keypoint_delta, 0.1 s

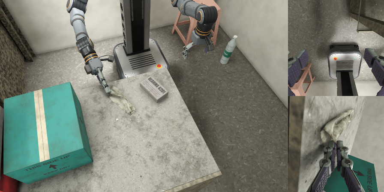R -163 784 544, 46 43 -78, 31 -90 -31, 2. L 260 762 738, 0 100 0, -95 0 -32, 106. Camera 1590, 1 84 55, 100 -1 0

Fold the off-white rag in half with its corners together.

R500497501494514505504485494 L500500500500500500500500500
